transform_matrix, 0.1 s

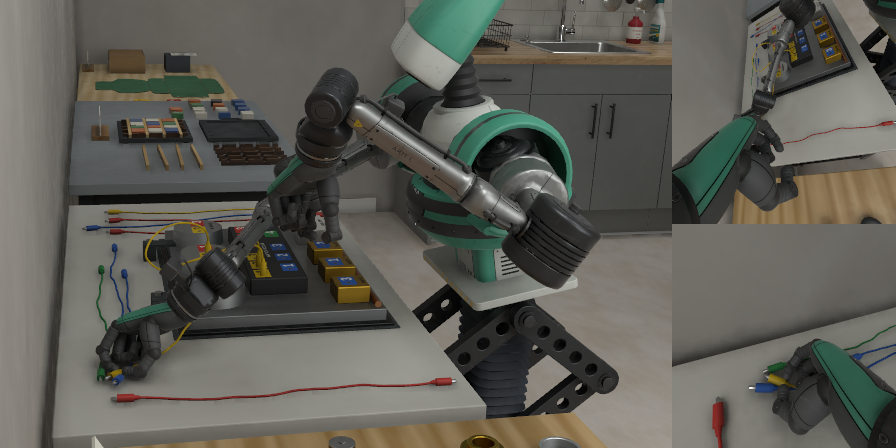R 659 178 -3, 36 40 -84, 74 -67 0, 0, tips 18 36 105, 19 57 108, 7 44 64, -10 41 57, -22 41 52. L 400 372 262, -14 16 -98, -32 93 20, 11, tips 17 -28 107, 17 -66 108, 6 -43 74, -10 -40 66, -21 -39 59. Base. Camera 705 1623 680, -24 -93 -29, -97 24 4
right matrix: 0.564 0.744 0.359 0.659 0.628 -0.668 0.398 0.178 0.536 0.001 -0.844 -0.003; gripper: 0.000; thumb: 0.018 0.036 0.105; index: 0.019 0.057 0.108; middle: 0.007 0.044 0.064; ring: -0.010 0.041 0.057; little: -0.022 0.041 0.052
left matrix: -0.939 -0.315 -0.137 0.400 -0.336 0.927 0.165 0.372 0.075 0.201 -0.977 0.262; gripper: 0.011; thumb: 0.017 -0.028 0.107; index: 0.017 -0.066 0.108; middle: 0.006 -0.043 0.074; ring: -0.010 -0.040 0.066; little: -0.021 -0.039 0.059
base: 0.000 0.000 0.000

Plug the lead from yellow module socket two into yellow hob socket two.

right matrix: 0.564 0.744 0.358 0.659 0.629 -0.668 0.398 0.178 0.536 0.001 -0.844 -0.003; thumb: 0.018 0.040 0.103; index: 0.019 0.052 0.105; middle: 0.007 0.045 0.065; ring: -0.010 0.042 0.058; little: -0.022 0.041 0.053
left matrix: -0.939 -0.315 -0.138 0.401 -0.336 0.927 0.165 0.372 0.076 0.201 -0.977 0.262; index: 0.017 -0.065 0.108; middle: 0.006 -0.044 0.074; ring: -0.010 -0.040 0.065
